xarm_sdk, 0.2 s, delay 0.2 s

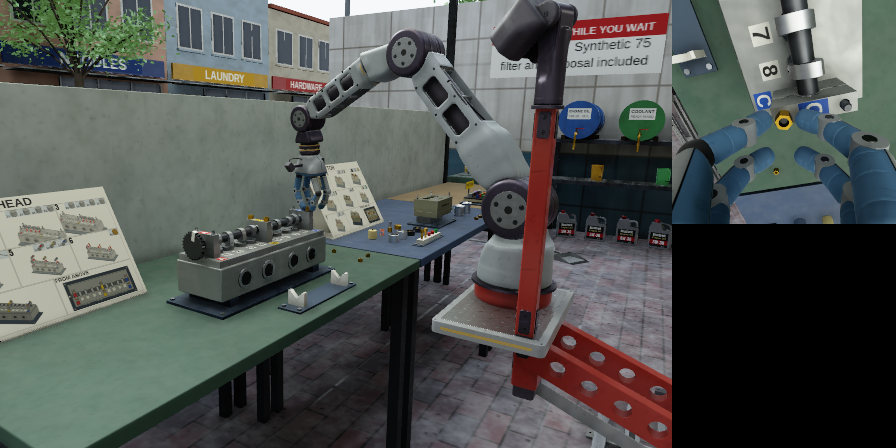R 900 -106 199, -2 -7 -100, 98 -19 -1, 19, tips 18 -17 147, 18 18 147, -18 17 147, -18 -17 147. Base. Camera 56 1088 441, 53 -83 -20, -84 -54 2
arm.set_servo_cartesian([900.5, -106.2, 198.7, -179.7, 4.1, 79.3])
arm.set_gripper_position(126)
arm.move_thumb(18.3, -17.2, 146.6)
arm.move_index(18.4, 17.6, 146.7)
arm.move_middle(-18.4, 16.7, 146.7)
arm.move_ring(-18.4, -16.7, 146.6)
base.move(0.0, 0.0, 0.0)

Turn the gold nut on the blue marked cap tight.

arm.set_servo_cartesian([915.7, -103.0, 198.2, -179.6, 3.9, 133.9])
arm.set_gripper_position(128)
arm.move_thumb(18.3, -17.3, 145.9)
arm.move_index(18.4, 17.8, 146.0)
arm.move_middle(-18.4, 16.9, 146.8)
arm.move_ring(-18.4, -17.0, 146.8)
